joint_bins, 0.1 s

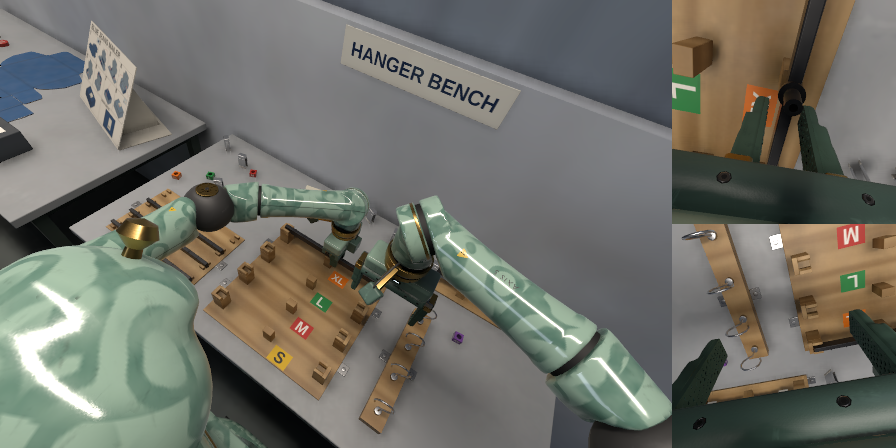R joints 128 32 -103 105 -100 104 -142, 460 -118 250, 0 0 -100, 0 100 0, 110. L joints 93 6 -90 56 116 -102 -9, 605 45 60, 1 0 -100, 100 0 1, 28. Torso joints 268. Base. Camera 164 -121 751, 59 26 -76, 54 -83 14

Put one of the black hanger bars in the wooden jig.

128 128 128 128 128 128 128 255 128 128 128 128 128 128 128 65 128 128 128 128
